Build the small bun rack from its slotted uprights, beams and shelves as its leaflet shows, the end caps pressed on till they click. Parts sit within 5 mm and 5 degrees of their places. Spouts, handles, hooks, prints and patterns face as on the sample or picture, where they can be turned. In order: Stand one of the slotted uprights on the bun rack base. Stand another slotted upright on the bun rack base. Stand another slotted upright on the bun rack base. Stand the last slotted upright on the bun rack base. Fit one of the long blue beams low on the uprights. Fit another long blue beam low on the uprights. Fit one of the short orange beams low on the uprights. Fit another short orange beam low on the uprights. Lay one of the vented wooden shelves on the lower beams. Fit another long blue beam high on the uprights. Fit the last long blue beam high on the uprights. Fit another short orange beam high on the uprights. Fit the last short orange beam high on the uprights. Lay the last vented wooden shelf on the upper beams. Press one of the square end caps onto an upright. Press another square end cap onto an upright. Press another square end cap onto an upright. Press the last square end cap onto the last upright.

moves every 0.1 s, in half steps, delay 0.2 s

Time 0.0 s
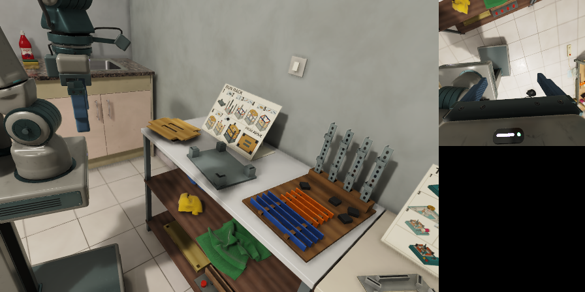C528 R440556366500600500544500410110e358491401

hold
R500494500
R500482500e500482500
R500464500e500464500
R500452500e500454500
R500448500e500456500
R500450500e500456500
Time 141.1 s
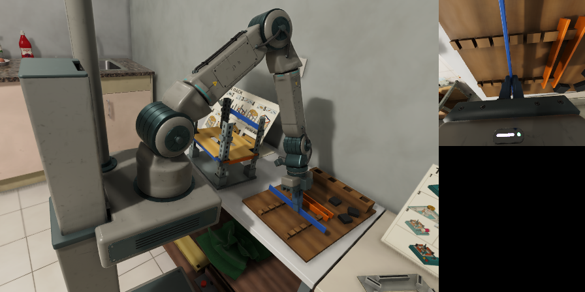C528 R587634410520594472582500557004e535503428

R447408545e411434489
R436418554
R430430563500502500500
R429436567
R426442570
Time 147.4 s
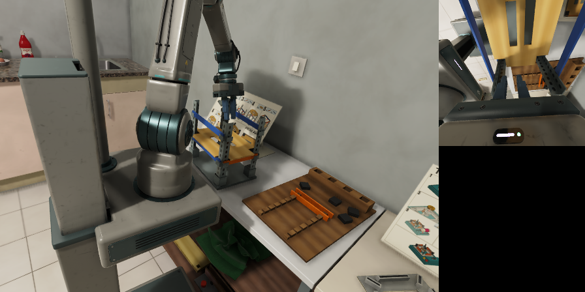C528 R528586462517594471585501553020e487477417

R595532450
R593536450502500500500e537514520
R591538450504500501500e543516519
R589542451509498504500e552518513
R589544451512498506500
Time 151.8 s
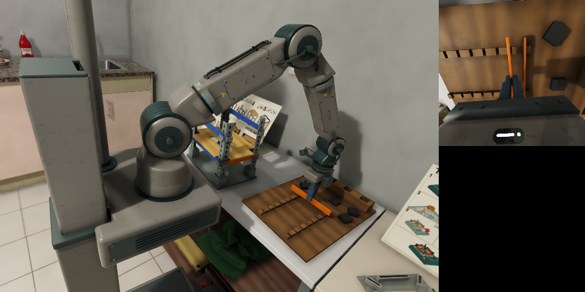C528 R604635426500600500576500565004e550509410

R461424527500462500500
R454428531500460500500
R450434534500460500500
R447436537500460500500
R445440539500460502500
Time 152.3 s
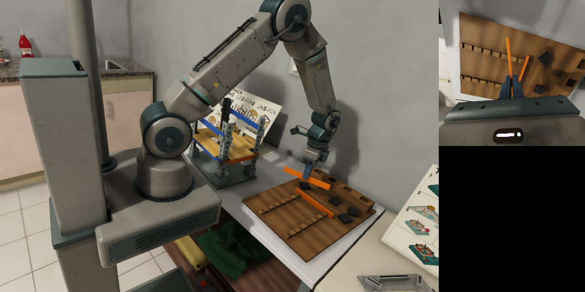C528 R592616434500600500549499587004e537495407

R443442538498460502500
R443444536498460500500
R441442536500460500500
R438444535500460500500
R438446533500462500500
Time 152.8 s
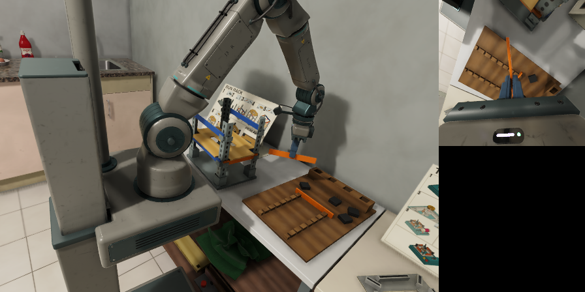C528 R579602442500600500518500598004e524485405

R435448529500462500500
R432448526500460502500
R427452521500460502500
R424458517500460500500
R418470510500460500500
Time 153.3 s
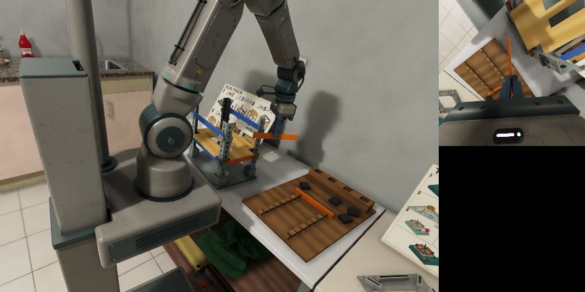C528 R561589450500600500482500598004e509477401

R416484509500462500500
R427502511498466502500
R442518515498470502500
R465526516500478502500
R480524513500488500500
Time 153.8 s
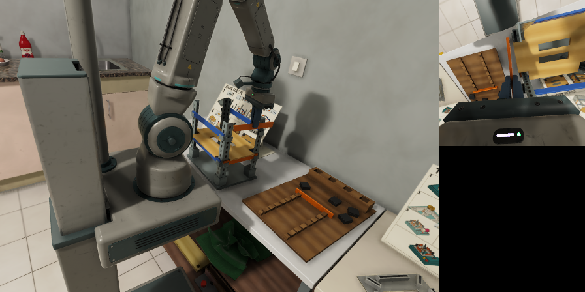C528 R541587453500600500450500586004e498473398

R491516506500494500500
hold
hold
hold
hold
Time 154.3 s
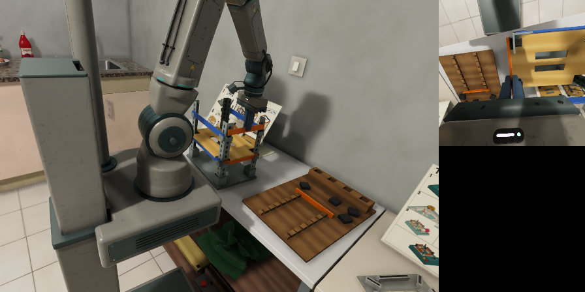C528 R539590455500600500446500584004e499474400

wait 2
R499500504
R498504509
R496508509500502502500
R497512507
R498516502
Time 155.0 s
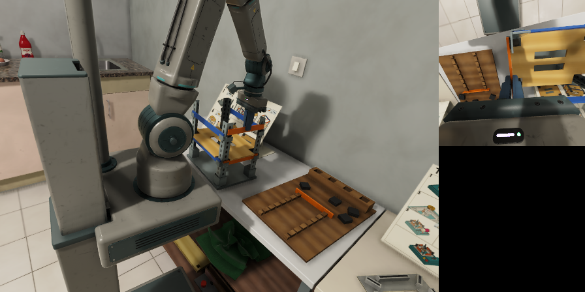C528 R539591456499600500447500585004e500474401

R500518500
R500518500
R500516500
R498512500
R498510500
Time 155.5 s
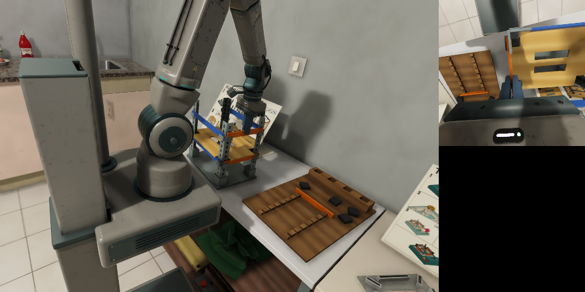C528 R539595456499600500447499585004e503476402

hold
hold
hold
R500506500500500500516
hold
hold
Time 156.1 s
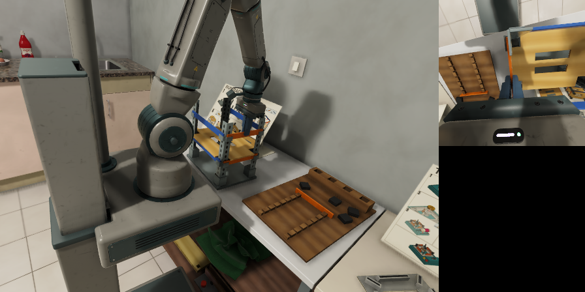C528 R539596456499600500447500585004e504476403

hold
hold
hold
R500480500
R504458499500504500500
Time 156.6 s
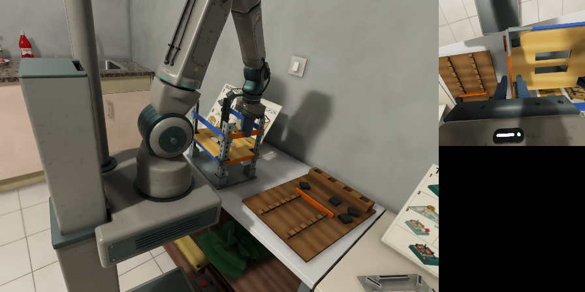C528 R539596456499600500447500585020e504476403

R518448498502516500500
R536452496500524500500
R560466492500532500500
R580482490500536500500
R587504484500538500500
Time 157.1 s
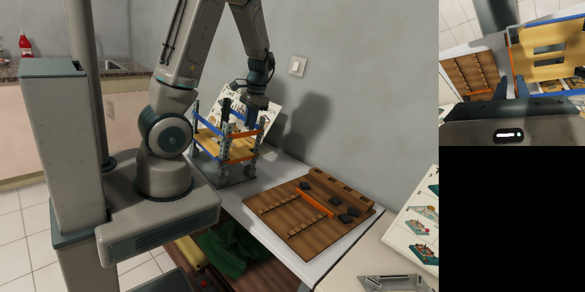C528 R546585456500600501461499592020e501474400

R588520482500540500500
R583532479500540500500
R579538478500538500500
R576546474500538498500e552528521
R574550473500538498500
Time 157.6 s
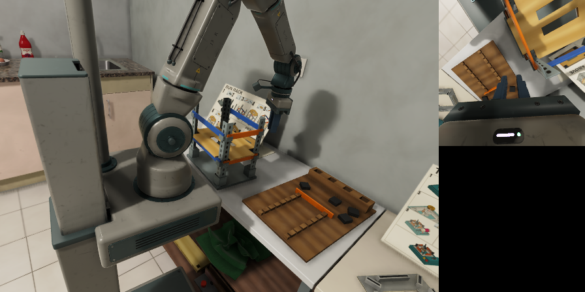C528 R566590451499600501491499600020e514480403

R569550472500538498500
R567552470500538500500
R567554468500538500500
R566556466500538500500
R564556467502538498500
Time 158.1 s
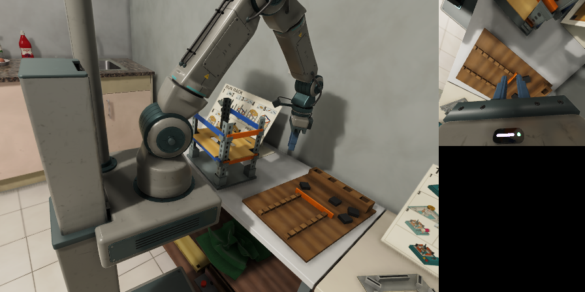C528 R586604443499600500529500596020e529489407

R562558467500538498500
R560560466500538498500
R558562466500540500500
R554566467500540500500
R547568473500538498500
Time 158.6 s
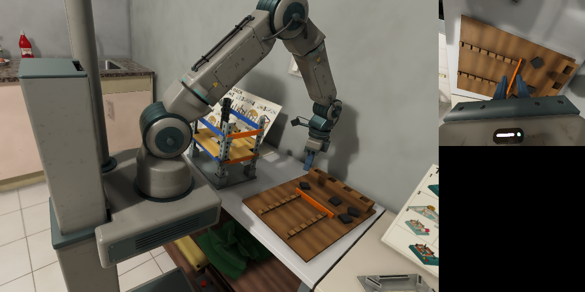C528 R601618435500600500557500582020e543500409

R536568479500534498500
R525564484500530500500
R514554491500522500500
R505540497500514498500e514526515
R500522500e505512513
